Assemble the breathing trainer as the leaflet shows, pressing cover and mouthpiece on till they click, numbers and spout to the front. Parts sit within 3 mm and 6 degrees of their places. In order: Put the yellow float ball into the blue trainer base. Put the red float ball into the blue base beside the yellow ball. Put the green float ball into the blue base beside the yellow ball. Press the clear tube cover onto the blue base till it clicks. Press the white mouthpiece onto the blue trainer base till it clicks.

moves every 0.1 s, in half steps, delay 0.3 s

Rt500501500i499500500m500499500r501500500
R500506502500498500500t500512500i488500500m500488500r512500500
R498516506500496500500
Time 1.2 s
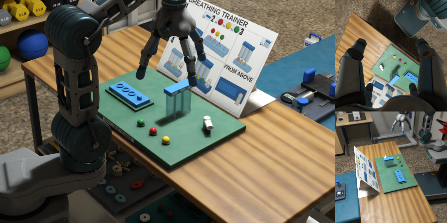C534 R504674563500600500445500584160t500407658i593500658m500593658r407500658e451632521

R498530510500492500500t500511499i489500499m500489499r511500499
R498540514500488500500t500511499i490500499m500490499r510500499
R499550520500484500500t500512500i489500500m500489500r511500500
R497560524500478500500t500512500i488500500m500488500r512500500
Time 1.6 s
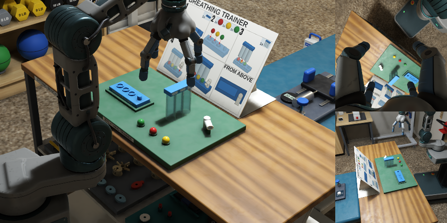C534 R504676564500600500443500582146t500418658i583500658m500583658r417500658e450632520

R497568524500472500500t500513500i488500500m500488500r512500500
R499570524502468500500t500512500i488500500m500488500r512500500
R497570526502464498500t500512500i488500500m500488500r512500500
R497570526500462498500t500512500i488500500m500488500r512500500
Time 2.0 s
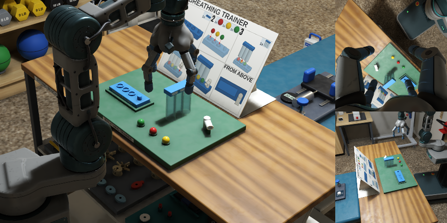C534 R503688568500600499432500573119t500432657i570500658m500570658r430500658e450632520

R497570526500462500500t500512500i488500500m500488500r512500500
R497570526502464500500t500512500i488500500m500488500r512500500
R497570526502464500500t500512500i488500500m500488500r512500500
R497570526500464498500t500512500i488500500m500488500r512500500
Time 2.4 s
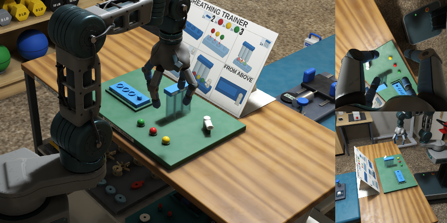C534 R503704574500600499415500552089t500448657i556500658m500556658r444500658e453632522

R497570526500466498500t500512500i488500500m500488500r512500500
R497566524502470500500t500505500i487500500m500487500r513500500
R499560522502476500500t500505500i489500500m500489500r511500500
R499552518502482500500t500503500i494500500m500494500r506500500
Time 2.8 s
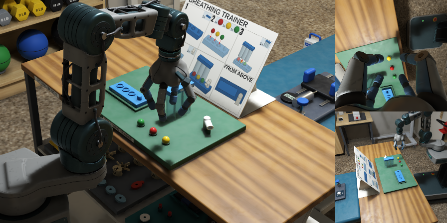C534 R502719579500600499404500527060t500463657i542500658m500542658r458500658e457633527

R496544516502486498500t500504499i495500498m500495498r505500498
R498536512500490498500t500510496i486500494m500486494r514500494
R500528510500494500500t500501500i499500500m500499500r501500500
R500522506502496500500
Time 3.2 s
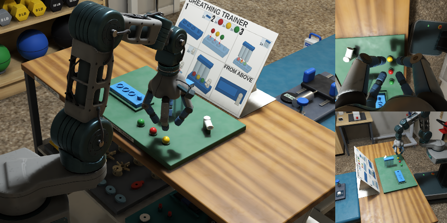C534 R502732584499600500401499511042t500469657i531500658m500531658r469500658e462635533

R500514500
Rt500498501
hold
hold
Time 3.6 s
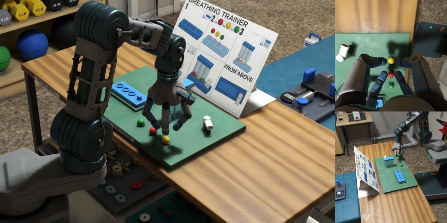C534 R502738586500600500400500506037t500472657i527500657m500527657r473500657e464636536

R498516500t500501500i499500500m500499500r501500500
R498532500t500506498i492500497m500492497r508500497
R500540502t500503500i498500500m500498500r502500500
R500540500t500506498i491500497m500491497r509500497
R500534498t500498501i502500501m500502501r498500501
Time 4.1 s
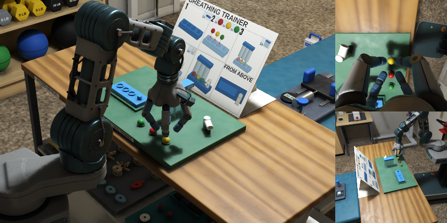C534 R501739585500600500400500506039t500471658i529500657m500529657r471500657e464636537

R500524500t500498500i502500501m500502501r498500501
R500512500t500497501i504500502m500504502r496500502
hold
hold
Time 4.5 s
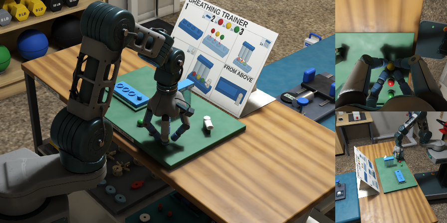C534 R501748586500600500400500506027t500476656i523500656m500523656r477500656e467638541

hold
Rt500504500i495500500m500495500r505500500
hold
Rt500504500i495500500m500495500r505500500
Rt500504500i495500500m500495500r505500500
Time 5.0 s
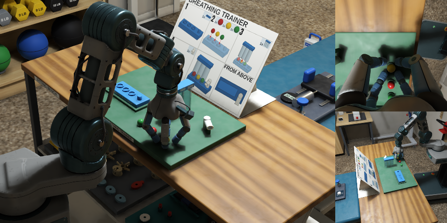C534 R501749586500600500400500506034t500473657i526500657m500526657r474500657e468638541

Rt500504500m500496500r504500500
Rt500501500i499500500m500499500r501500500
Rt500502498i495500497m500495497r505500497
Rt500503498i493500496m500493496r507500496
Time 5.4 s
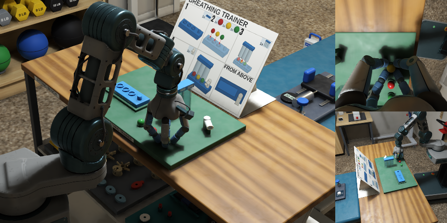C534 R501749586500600500400500506023t500479657i520500658m500520658r480500658e468638541

R500488500
R498466502
R492442514m500495498
R483426532
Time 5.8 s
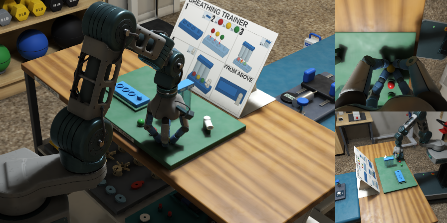C534 R501749586500600500400500506020t500480656i519500657m500518657r481500657e468638541

R470426557
R458438581
R449454597
R445470606
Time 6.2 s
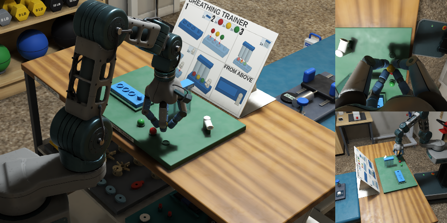C534 R499736590500600501400500506019t500480656i519500657m500519657r481500657e463636538

R443480610
R443488610
R443494610500500500500
R443500608
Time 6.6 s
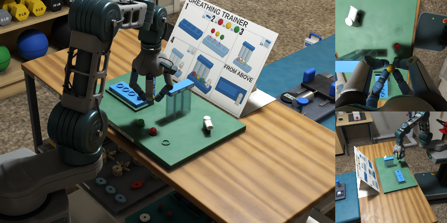C534 R488727611500600500400500506019t500480656i519500657m500519657r481500657e459637548

R445508604
R449516595
R458530579
R470548557
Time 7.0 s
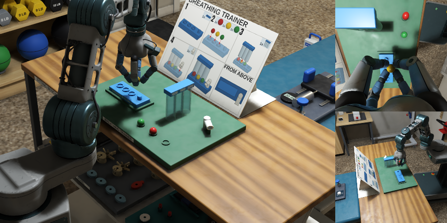C534 R475726635500600499400500506019t500480656i519500657m500519657r481500657e454642566

R483556534
R494554514
R500546502
R500536498
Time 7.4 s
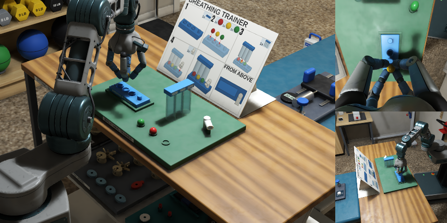C534 R467734650500600499400500506019t500480656i519500657m500519657r481500657e450650582

R500522500
hold
hold
R502500498
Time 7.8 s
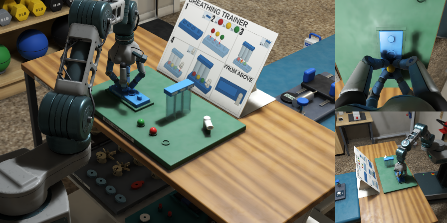C534 R467743651500600499400500506019t500480656i519500657m500519657r481500657e451654585

hold
Rt500501500i497500499m500497499r503500499
R500500500t500501500i500500499m500501500r501500500
Rt500498500i502500500m500502500r498500500
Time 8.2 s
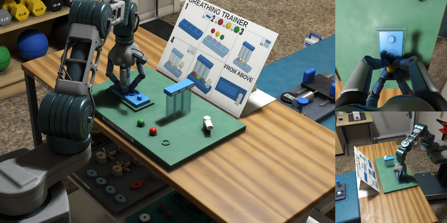C534 R467744651500600500400500506019t500480656i519500657m500519657r481500657e451654585

Rt500496500i504500500m500504500r496500500
R500490500t500491500i509500500m500509500r491500500
R500470500t500493500
R506452490
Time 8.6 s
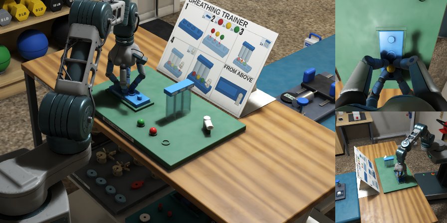C534 R467744651500600500400500506022t500479657i521500657m500520657r480500657e451654585

R513444470t500498500
R524448445t500499501i501500501
R536460421r499500500
R543476405
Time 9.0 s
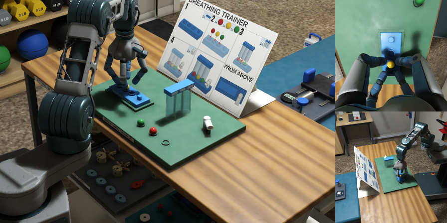C534 R468736650500600500400500506038t500471657i529500657m500528657r472500657e451652583

R547486397
R547494397
R547500397
R547506399
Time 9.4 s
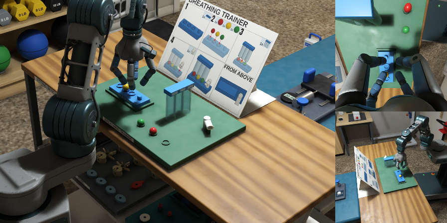C534 R476729632500600501400500506040t500470658i529500658m500529657r471500657e454643569

R545512401
R538522413
R530530433
R521534457
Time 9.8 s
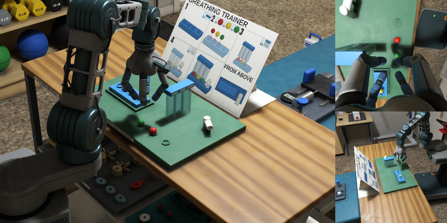C534 R486729610500600501400500506039t500470658i529500658m500529657r470500657e457637551

R511532480
R504524492
hold
hold
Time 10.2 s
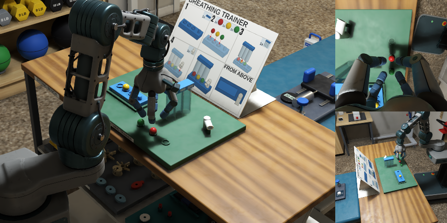C534 R492736597500600500400500506040t500470658i529500658m500529657r470500657e460636542

hold
R498516502t500502499i497500498m500498499r502500499
R498534502t500505498i492500497m500493498r507500498
R498542500t500501500i497500500m500499500r502500500
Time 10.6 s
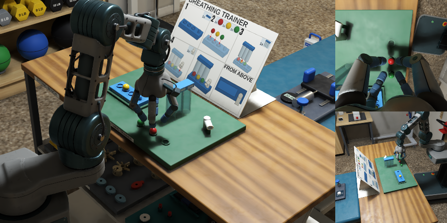C534 R492738597500600500400500506040t500470658i529500658m500529657r470500657e461636543

R498540500t500503500i495500499m500496499r505500499
R498532500t500503500i496500499m500496499r504500499
R500524500t500500501i500500501m500500501r500500501
R500512500t500502499i496500499m500496499r504500499
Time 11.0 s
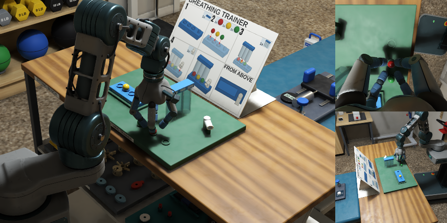C534 R491745597500600500400500506033t500473657i525500656m500525656r474500656e462637546

Rt500498501i504500502m500503502r497500502
Rr497500501
hold
Rt500505500i496500500m500496500r504500500
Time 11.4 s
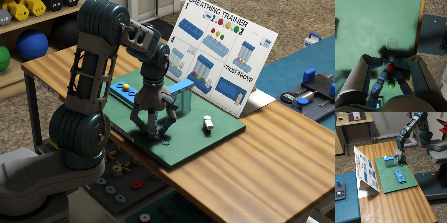C534 R491749597500600500400500506028t500475657i522500656m500523656r477500656e464639548

Ri495500500m500495500r505500500
Rt500505500i495500500
Rt500505500i496500500m500496500r504500500
Rt500503499i497500499m500497499r503500499
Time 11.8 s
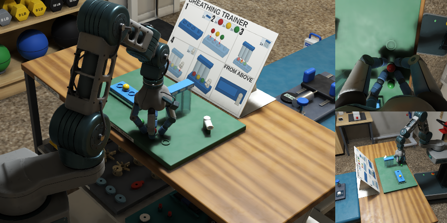C534 R491749597500600500400500506028t500476658i524500657m500524657r476500657e464639548

Rt500504498i493500497m500494497r506500497
R500496500t500503498i495500498m500495498r505500498
R500478500t500504499i494500498m500494498r505500498
R496456506
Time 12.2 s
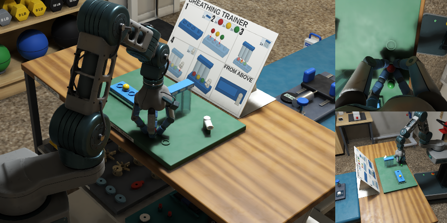C534 R491749597500600500400500506020t500480657i520500657m500520657r480500657e464639548

R485440528
R474434555t500504498i494500497r506500498
R460446583i493500497m500493497
R451462599t500505498r507500498
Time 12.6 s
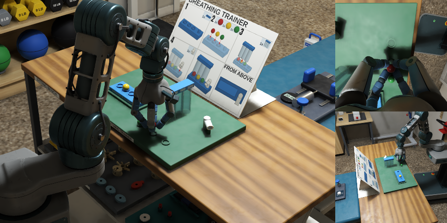C534 R491743598500600500400500506019t500481658i519500657m500519657r481500657e462637546

R445476610r507500497
R445486612
R445492612
R445498612
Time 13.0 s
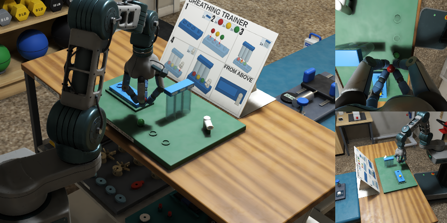C534 R482732617500600500400500506019t500481657i519500657m500519657r481500657e457638553

R447502604
R453508593
R462518579
R470530563
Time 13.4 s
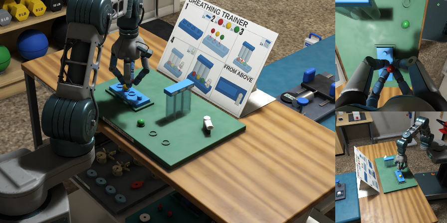C534 R470731641500600499400500506019t500481657i519500657m500519657r481500657e452644572

R483542536
R494546514
R500540502
R500530498
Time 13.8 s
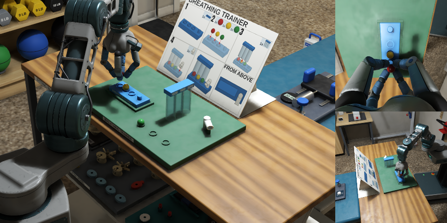C534 R462736656500600499400500506019t500481657i519500657m500519657r481500657e448654587

R500516498
hold
hold
hold
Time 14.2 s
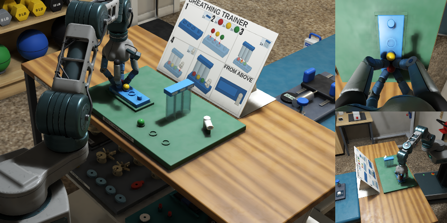C534 R461743657500600499400500506019t500481657i519500657m500519657r481500657e448657590

Rt500502499i496500499m500496499r503500499
R500500500t500499500i501500500m500499500r501500500
Rt500498500i502500500m500502500r498500500
R500498500t500496500i504500500m500504500r496500500
R500480500t500490500i510500500m500510500r490500500
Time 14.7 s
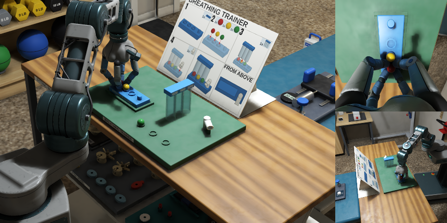C534 R462744657500600500400500506020t500481657i519500658m500519658r481500657e448657590

R502462496i508500500m500509500r491500500
R511458474t500494500m500506500r494500500
R522466445t500499500
R534474419500500502500
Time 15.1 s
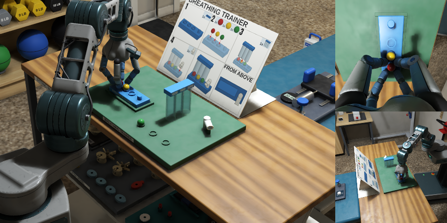C534 R462741657500600500400500506033t500474658i526500658m500526658r475500658e448656589

R541484403
R543490395
R543494393
R541498395
